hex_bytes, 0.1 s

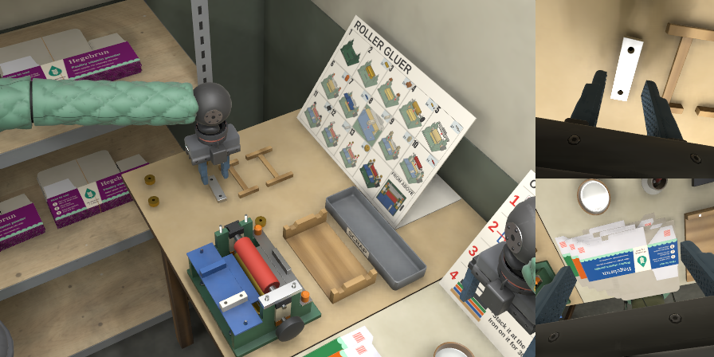R 335 800 476, 0 100 0, 49 0 -87, 110. L -107 1053 1005, 0 100 0, 91 0 41, 38. Base. Camera 1103, 1 73 69, 100 -1 0

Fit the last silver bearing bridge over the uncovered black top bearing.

800800800800800800000800800800800800800A78800800800
